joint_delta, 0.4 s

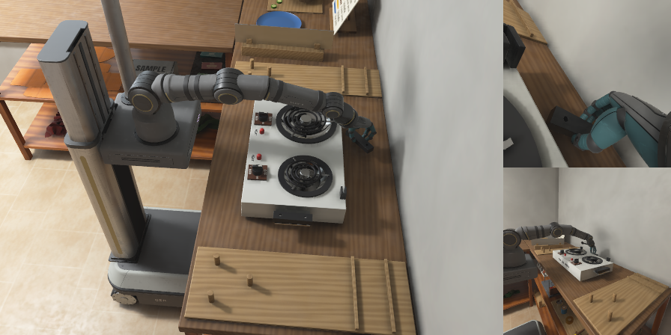R joints 8 70 19 39 -3 32 -22, 736 42 52, 9 3 -100, 95 29 10, 25, tips 13 18 104, 18 52 105, 3 59 105. Torso joints 551. Base. Camera 479 -1096 1140, -6 67 -74, 100 9 0

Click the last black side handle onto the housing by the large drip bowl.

R555291582740523508427485t501514497i499489496m500496499 B500500500
